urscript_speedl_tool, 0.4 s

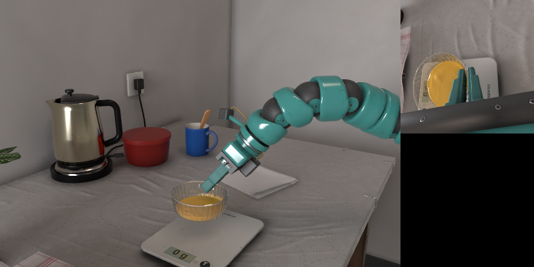R 17 343 737, -64 76 10, 38 20 91, 5. Camera 434, 0 29 96, 100 0 0

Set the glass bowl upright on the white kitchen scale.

speedl(in_tool([-0.069, 0.016, 0.019, 0.08, -0.01, -0.11]), a=5)
rq_move(255)
